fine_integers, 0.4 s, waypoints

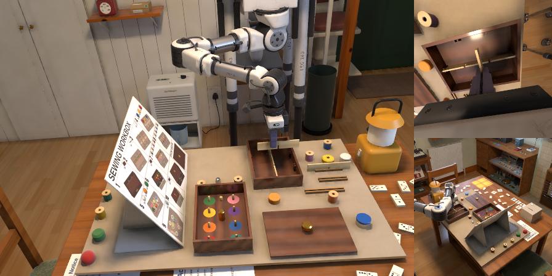R 627 -46 110, 1 1 -100, -100 -1 -1, 3. Base. Camera 1575 -206 789, -83 -5 -56, 0 100 -9
62685,-4638,10975,-22263,21976,-24,275,0,0,0

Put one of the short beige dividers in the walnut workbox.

61259,-6816,9959,-22253,22147,58,0,-34,-22,0
